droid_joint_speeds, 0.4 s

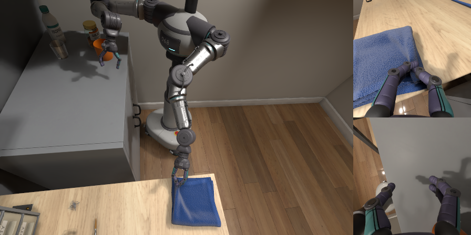R joints 88 58 102 128 75 79 -53, 341 -144 969, 43 20 -88, 54 -84 7, 53, tips 0 -33 96, 8 31 97, -8 32 97. L joints 80 -11 -68 64 148 -23 5, 513 383 838, 71 41 -57, 38 -91 -18, 0, tips 0 4 96, 8 4 94, -8 -4 99. Torso joints 301. Camera 676 415 1480, -50 -28 -82, -61 79 10

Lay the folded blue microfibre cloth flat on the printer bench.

[0.00, 0.00, 0.00, 0.00, 0.00, 0.00, 0.00, 0.36, 0.000, 0.000, 0.000, 0.000, 0.000, 0.000, 0.000, 0.000, 0.000, 0.02, -0.01, 0.00, 0.04, -0.01, -0.02, 0.00, 1.00, 0.000, 0.000, 0.000, 0.000, 0.000, 0.000, 0.000, 0.000, 0.000, 0.000]
